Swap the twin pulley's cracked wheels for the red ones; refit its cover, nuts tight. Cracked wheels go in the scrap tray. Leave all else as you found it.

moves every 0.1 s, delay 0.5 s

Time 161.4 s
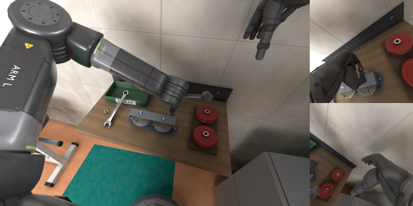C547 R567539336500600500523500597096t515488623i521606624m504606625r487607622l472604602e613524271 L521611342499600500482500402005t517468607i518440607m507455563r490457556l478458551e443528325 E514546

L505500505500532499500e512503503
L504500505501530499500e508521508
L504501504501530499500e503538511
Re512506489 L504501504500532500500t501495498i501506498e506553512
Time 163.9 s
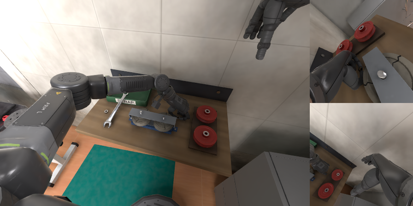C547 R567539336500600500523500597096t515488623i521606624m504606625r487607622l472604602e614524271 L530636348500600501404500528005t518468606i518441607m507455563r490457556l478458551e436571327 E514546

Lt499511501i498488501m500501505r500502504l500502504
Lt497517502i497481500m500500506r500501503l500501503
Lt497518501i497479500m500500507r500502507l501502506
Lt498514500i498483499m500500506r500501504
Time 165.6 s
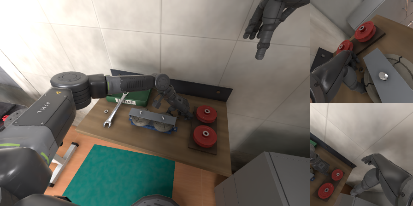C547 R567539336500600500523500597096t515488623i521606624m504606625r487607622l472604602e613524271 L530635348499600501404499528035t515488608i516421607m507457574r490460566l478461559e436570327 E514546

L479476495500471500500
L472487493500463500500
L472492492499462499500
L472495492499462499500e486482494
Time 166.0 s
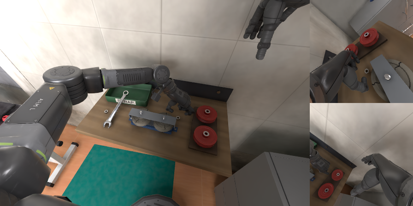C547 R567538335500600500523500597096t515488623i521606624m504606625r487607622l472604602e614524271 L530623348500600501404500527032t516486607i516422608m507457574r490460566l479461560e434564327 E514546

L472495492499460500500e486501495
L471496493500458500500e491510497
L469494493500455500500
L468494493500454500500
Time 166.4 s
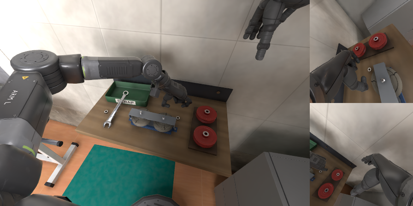C547 R567539336500600500523500597096t515488623i521606624m504606625r487607622l472604602e613524271 L523612346499600501400499494030t516484607i516422608m507457574r490460566l479461560e422552325 E514546

L469495493500456500500
L472498494500460500500
L481506496500473500500e521499510
L491512498
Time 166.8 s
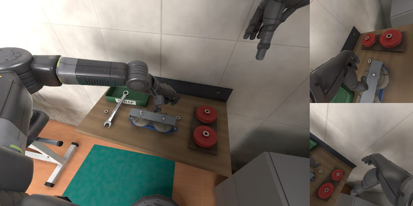C547 R567539336500600500523500597096t515488623i521606624m504606625r487607622l472604602e614524271 L513610343499600500417499445030t516484607i516422608m507457574r490460566l479461560e411550320 E514546

L497511499500497501500
hold
L498502500
hold
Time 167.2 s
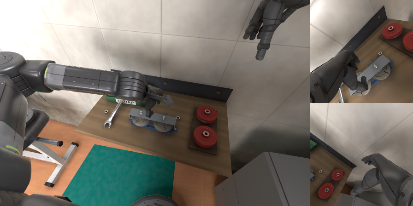C547 R567539336500600500523500597096t515488623i521606624m504606625r487607622l472604602e614524271 L502608340500600500462500408030t516484607i516422608m507457574r490460566l479461560e408551319 E514546

hold
hold
hold
L499501501
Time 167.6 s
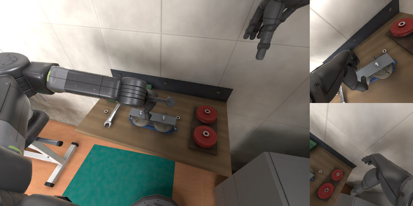C547 R567539336500600500523500597096t515488623i521606624m504606625r487607622l472604602e614524271 L500611340500600500472500404030t516484607i516422608m507457574r490460566l479461560e410552320 E514546

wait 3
Lt500500501i500499502m499500501
Lt501504508i500493510m499499512
Lt502513514i502483516m498486534
Lt499522515i506477514m499456548
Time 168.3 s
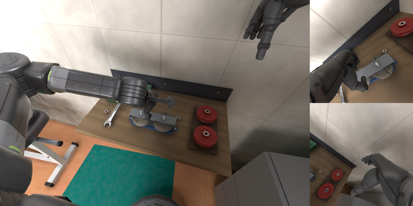C547 R567539336500600500523500597096t515488623i521606624m504606625r487607622l472604602e614524271 L500611340499600500472500404030t516484607i516422608m507457574r490460566l479461560e410552320 E514546

Lt498522508i507482506m501442537
Lt499514502i506492501m502453517
Lt499506499i503497499m502474502
Lt500503500
hold
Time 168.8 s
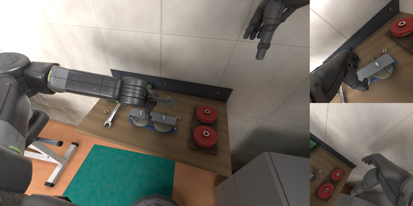C547 R567539336500600500523500597096t515488623i521606624m504606625r487607622l472604602e614524271 L500611340499600500472500404048t517493618i516408622m505452598r490460566l479461560e410552320 E514546

L498502500t500493501i500501500m500502500
L498506500t500487502i500506500m500508500
L498511500t500485501i500509500m500512500
L498514501m500512500
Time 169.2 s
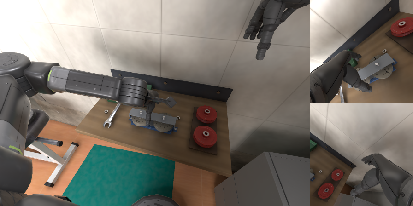C547 R567539336500600500523500597096t515488623i521606624m504606625r487607622l472604602e614524271 L500611340499600500472500404096t515511623i523395625m507396626r490460566l479461560e410552320 E514546

L498514501500499499500i501508499m500512500
L498514501t500497498i501510499m500512500
L498513500t500492500i500510500m500512500
L498509500t500497500i499500500m500501500
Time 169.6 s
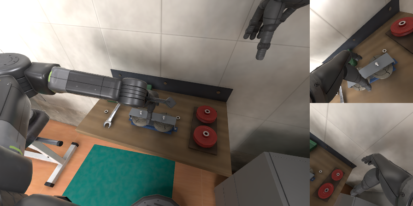C547 R567539336500600500523500597096t515488623i521606624m504606625r487607622l472604602e614524271 L500612340499600500472500404088t515504624i523402626m507400625r490460566l479461560e410553320 E514546

Lt500492500i500502500m500502499r500500499l500499499
Lt500498500i500505500m500503500r499500500l500499500
Lt500496500i500505500r499500500
Lt500499500i500501500m500501500r500500501
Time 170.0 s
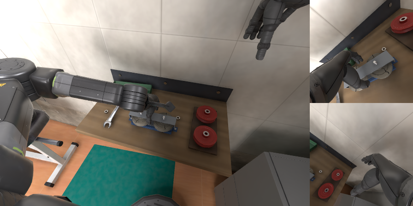C547 R567539336500600500523500597096t515488623i521606624m504606625r487607622l472604602e614524271 L499617340500600500473500404065t515495624i524415625m507415625r490460566l479461560e410556320 E514546

Lt499500500i500501500m500501500r501500500
Lt499496500i500505500m500505500
Li500505500m500505500
Lt500495500i500505500m500505500
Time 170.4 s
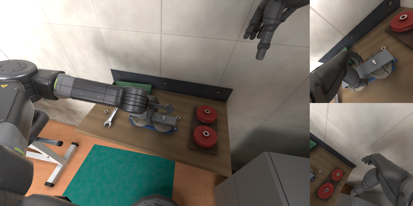C547 R567539336500600500523500597096t515488623i521606624m504606625r487607622l472604602e614524271 L499619340500600500473500404054t515488624i524419625m506420625r490460566l479461559e410557320 E514546

Lt500496500i500505500m500505500
Lt500496500i500505500m500505500
Lt500496500i500505500m500505500
Lt500495500i500505500m500499500
Lt500497499i500502499m500502499
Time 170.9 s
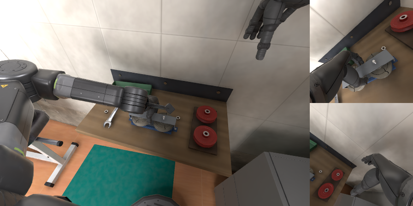C547 R567539336500600500523500597096t515488623i521606624m504606625r487607622l472604602e614524271 L499619340500600500473500404045t515484624i523424625m506425625r491460566l479460560e410557320 E514546

Lt501492499i500503499m500504499r500500497l500500498
Lm500505499
Lt501491499i499505500m500505499l501500497
Li499505499m499506498r500500497
Ll501500498
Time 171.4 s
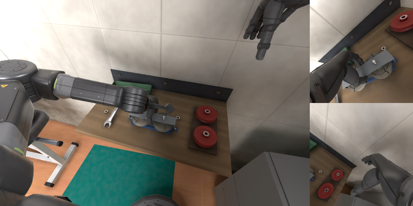C547 R567539336500600500523500597096t515488623i521606624m504606625r487607622l472604602e614524271 L499619340500600500473500404037t515481625i524429626m507428625r491460566l479460560e410557320 E514546

Lr499500497l500500498
hold
L498498500m500505499r500500497l500500498
L498491500
L498482500t500491498r500499497l500499498
L499474500e516481507
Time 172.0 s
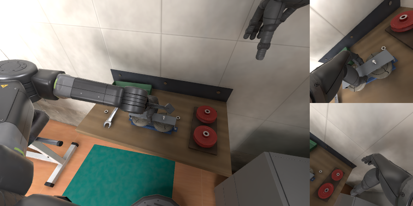C547 R567539336500600500523500597096t515488623i521606624m504606625r487607622l472604602e614524271 L499619340500600500473500404036t515480625i523429625m506429625r490460561l479460556e410557320 E514546

L502472504500498500500
L513479516500492500500r500499499l500499498
L525488529500485500500
L535496538500481500500
L539499542500478500500r499499499e575498519
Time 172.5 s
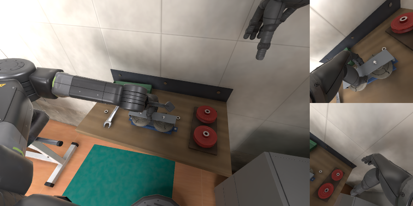C547 R567539336500600500523500597096t515488623i521606624m504606625r487607622l472604602e614524271 L499616340500600500473500404036t515480625i523429625m506429626r490460558l479460553e410555320 E514546

L540499543500477500500e577497514
L537502541501478500500e578502509
L530511533501482500500e567509504
L521521524501487499500e553513500
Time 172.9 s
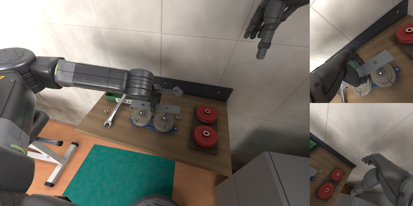C547 R567538336500600500523500597096t515488623i521606624m504606625r487607622l472604602e614524271 L504607346500600500482500402036t515480624i523429625m506429626r490459557l478459551e417550323 E514546

L510532513501493499500e537517498
L501540504e526521498
L497537500e520519498
L498526500
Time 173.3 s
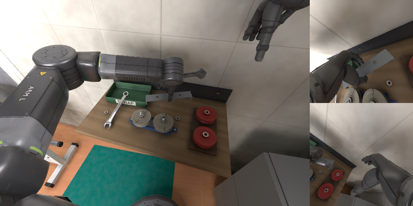C547 R567539336500600500523500597096t515488623i521606624m504606625r487607622l472604602e614525271 L520608363500600499512499401036t515480624i523429625m506429626r490458556l478458551e440551328 E514546

L498513499
L499504499
hold
hold
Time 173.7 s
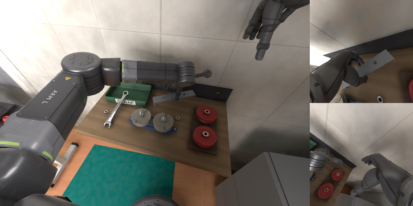C547 R566539336500600500523500597096t515488623i521606624m504606625r487607622l472604602e613524271 L526619370500600499524499403036t515480624i523429625m506429626r490458556l478458551e450558329 E514546

hold
hold
hold
L498499499
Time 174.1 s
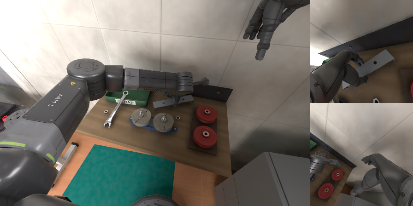C547 R567539336500600500523500597096t515488623i521606624m504606625r487607622l472604602e613524271 L526626370500600500524500403036t515480624i523429625m506429626r490458556l478458551e451561328 E514546

hold
hold
hold
L498502500
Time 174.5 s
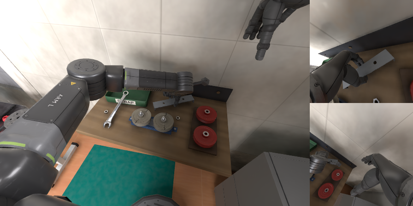C547 R567539336500600500523500597096t515488623i521606624m504606625r487607622l472604602e613524271 L526626370501600500524500403036t515480624i523429625m506429626r490458556l478458551e451561328 E514546

L498505500500500501500
L499507500
L499507500
hold
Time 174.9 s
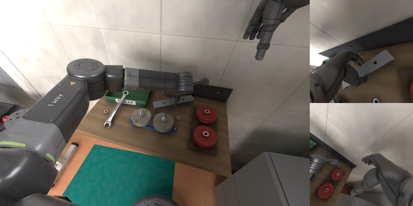C547 R567539336500600500523500597096t515488623i521606624m504606625r487607622l472604602e613524271 L526625370500600500524500403036t515480624i523429625m506429626r490458556l478458551e451561328 E514546

L498502500501500500500
hold
hold
hold
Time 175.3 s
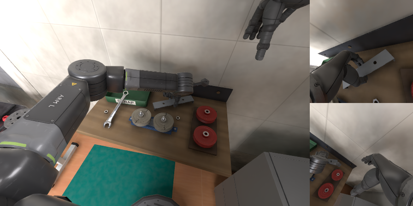C547 R567539336500600500523500597096t515488623i521606624m504606625r487607622l472604602e613524271 L526627370500600500524500403036t515480624i523429625m506429626r490458556l478458551e452562328 E514546

Lt500495499i500502499m500503499
Lt501500500i500501500m500501500
Lt500501500i500499500m500499500
Lt500501500i500498500m500498500
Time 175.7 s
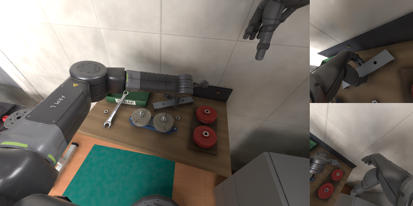C547 R567539336500600500523500597096t515488623i521606624m504606625r487607622l472604602e613524271 L526628370499600500524500403036t515480624i523429625m506429626r490458556l478458551e452563328 E514546

Lt500502500i500497500m500497500
L498501499t500503500i500497500m500497500
Lt500504500i500495500m500494500r500500503l500501503
Lt500502500r500501503
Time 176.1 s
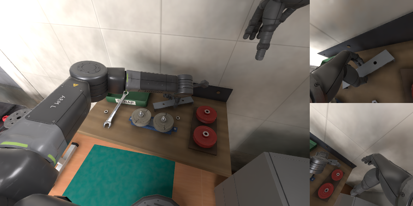C547 R567539336500600500523500597096t515488623i521606624m504606625r487607622l472604602e613524271 L526628370499600500524501403038t515482624i523429625m506429626r490458556l478458551e452563328 E514546

Li500497500r500502507l501502506
Lt500499500
Lr500500504l500500503
Lr500499503l500500502
Lr500500502
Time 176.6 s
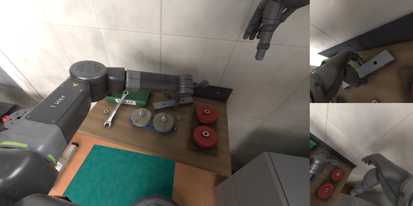C547 R567539336500600500523500597096t515488623i521606624m504606625r487607622l472604602e613524271 L526628370499600500524501403045t515485624i523425625m506425626r490458556l478459551e452563328 E514546

Lr500500502
L498497499l501500501
L498490499
L499478500
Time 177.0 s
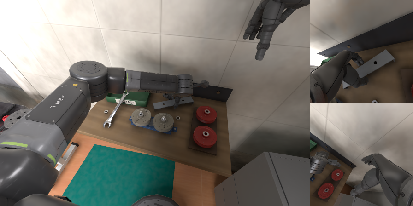C547 R567539336500600500523500597096t515488623i521606624m504606625r487607622l472604602e613524271 L526628370499600500524501403048t515485624i523422625m506421626r490459564l478460558e452563328 E514546

L499466500
L494461496500504499500e503476501
L486463491500512499500
L474472484499523500500
L463484477499535500500
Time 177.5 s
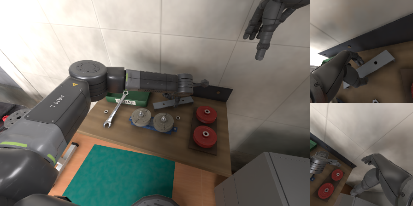C547 R567539336500600500523500597096t515488623i521606624m504606625r487607622l472604602e613524271 L526627370499600500524501403048t515485624i523422625m506421626r490460566l479461559e452562328 E514546

L455494472500543500500e435492489
L452499469500547500500
L452500468499548500500
L452499468499548500500
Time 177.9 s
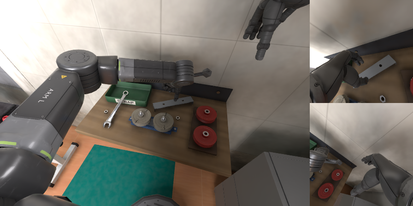C547 R567539336500600500523500597096t515488623i521606624m504606625r487607622l472604602e613524271 L524613369500600501518501402048t515485624i523422625m506421626r490459566l479461559e446554329 E514546

L453500470499547500500
L456500472499544500500
L466505479499534499500e478498482
L481511488499519499500
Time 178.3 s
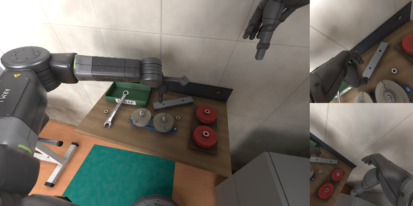C547 R567539336500600500523500597096t515488623i521606624m504606625r487607622l472604602e614524271 L509608359500600501465501406048t515485624i523422625m506421626r490459566l479461559e418551323 E514546

L492513496
hold
L498504501500500500500
hold
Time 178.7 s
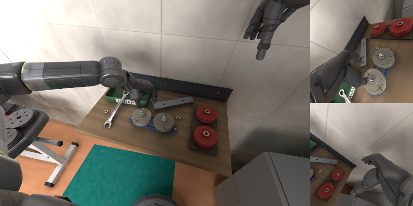C547 R567539336500600500523500597096t515488623i521606624m504606625r487607622l472604602e614524271 L491607347499600501417500445048t515485624i523422625m506421626r490459566l479461559e393552309 E514546

L498501500
hold
hold
hold
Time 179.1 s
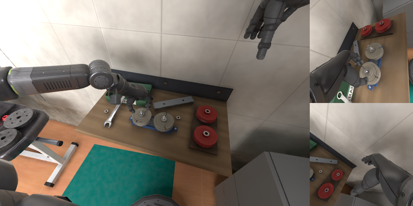C547 R567538336500600500523500597096t515488623i521606624m504606625r487607622l472604602e614524271 L487610343500600500409500459048t515485624i523422625m506421626r490459566l479461559e389552305 E514546

hold
L498506500t500497500i500502500m500504499
L498512500t500495500i500504500m500506499
L499517500i500504500m500505500
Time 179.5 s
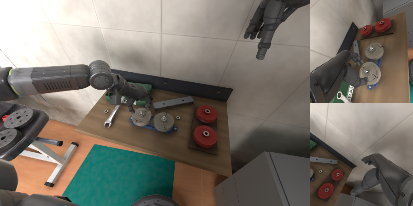C547 R567538336500600500523500597096t515488623i521606624m504606625r487607622l472604602e614524271 L487610343500600500409500459048t515485624i523422625m506421626r490459566l479461559e389552305 E514546

L499517501t500499500i500501500m500501500
L499516501t501496500i500502500m500501500r500500499
L499514500499500500500t500499500m500501500r500501500
L499509499t500498500i500501500
L498504500t500494499i500503500m500504499r500500498l500500499
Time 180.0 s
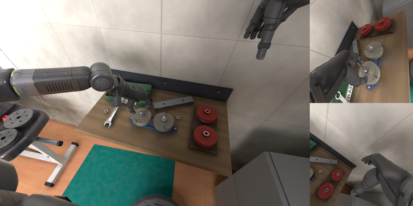C547 R567538336500600500523500597096t515488623i521606624m504606625r487607622l472604602e614524271 L487613344500600500409500459042t515482624i523425625m506426625r490459566l479461559e390553305 E514546

Lt500499500i501500500m500501500r500499500l500500501
Lt500495500i500502500m500502500r500499499l500500499
Lt500494499i500503500m500502500r500500497l500500497
Lt501491498i499505499m500504499r500500497l501500497
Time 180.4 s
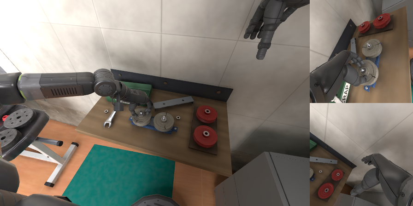C547 R567538336500600500523500597096t515488623i521606624m504606625r487607622l472604602e614524271 L487619344500600499409500459037t515479624i523427625m506427625r490460566l479461559e391555306 E514546

Lt501490498i499505499m500505499r500500497
Li500505499m500504499r500500497l501499498
Lt500493499i500503500m500503500l501499498
Lt500493499i500503500m500503500r500500497l500500498
Lr500499497l500500498
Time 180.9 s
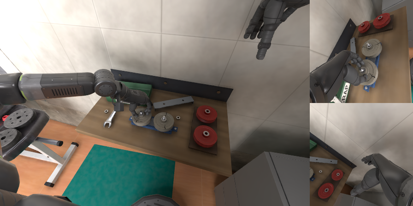C547 R567538336500600500523500597096t515488623i521606624m504606625r487607622l472604602e614524271 L487619344500600499409500459031t515475624i524429625m506430625r490459564l478460558e391556306 E514546

Lt501491498i500503500m500504499l500500498
Li500503500m500504499r500499498l500499498
Lt501490498r500499498
Li500503499m500504499l500499499
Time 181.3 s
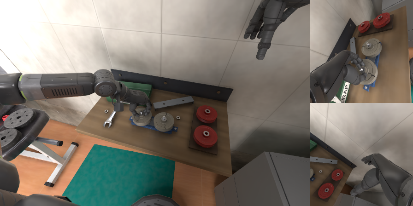C547 R567538336500600500523500597096t515488623i521606624m504606625r487607622l472604602e614524271 L487619344500600499409500459021t515470623i523434624m506434624r490460560l479460555e391556306 E514546

Lr500499499l500499499
Lr499498499
hold
hold
L499494500
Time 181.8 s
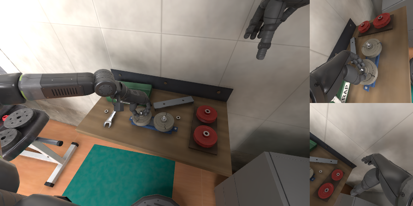C547 R567538336500600500523500597096t515488623i521606624m504606625r487607622l472604602e614524271 L487619344500600499409500459020t515470624i523436625m506436625r490458557l478459552e391556306 E514546

L499486500
L499478500
L499475500
L499473500t501489497i499504499m500505498
L499474501
L497474502e508485507
L494475506500499500500
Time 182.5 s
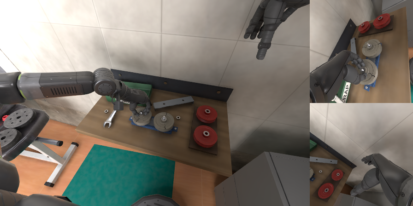C547 R567538336500600500523500597096t515488623i521606624m504606625r487607622l472604602e614524271 L487617344500600499409499459020t515470624i524436625m506435625r489457556l478458551e391555306 E514546

L485483520500496500500
L475492535500493500500
L468500544500491500500
L468501546500491500500
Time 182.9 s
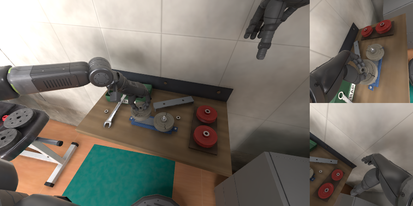C547 R567538336500600500523500597096t515488623i521606624m504606625r487607622l472604602e614524271 L487607344500600500409500459019t515470624i524435625m506435625r489457556l478458551e390552305 E514546

L469501546500491500500
L468500546500491500500e510495510
L468501546500491500500
L468500546501491500500
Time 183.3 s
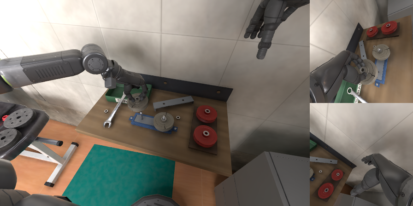C547 R567538336500600500523500597096t515488623i521606624m504606625r487607622l472604602e614524271 L482599351500600500411500455019t516470624i524435625m506435625r489457556l478458551e388549304 E514546

L468500546501491500500
L469502544501491500500
L474510536500493500500
L482517525500495500500
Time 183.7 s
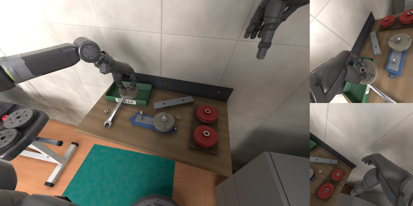C547 R567538336500600500523500597096t515488623i521606624m504606625r487607622l472604602e614524271 L471600368500600499417499444019t516470624i524435625m506435625r489457556l478458551e389550304 E514546

L490521513
L495519505
L499512500
L499506499
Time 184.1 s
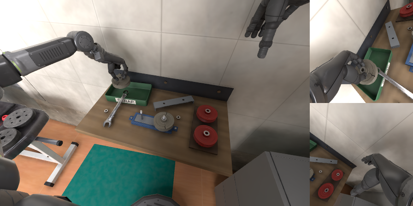C547 R567538335500600500523500597096t515488623i521606624m504606625r487607622l472604602e614524270 L458599386500600499424500434019t516470624i524435625m506435625r489457556l478458551e393551308 E514546

hold
hold
hold
hold
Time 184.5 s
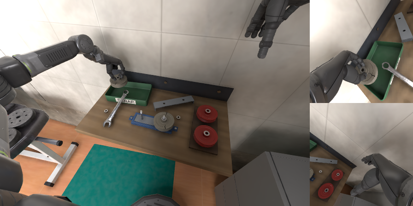C547 R567538335500600500523500597096t515488623i521606624m504606625r487607622l472604602e614524270 L454606393500600499427500431019t516470624i524435625m506435625r489457556l478458551e396554310 E514546

hold
L499500501
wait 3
L498509500e504495502
L498519499
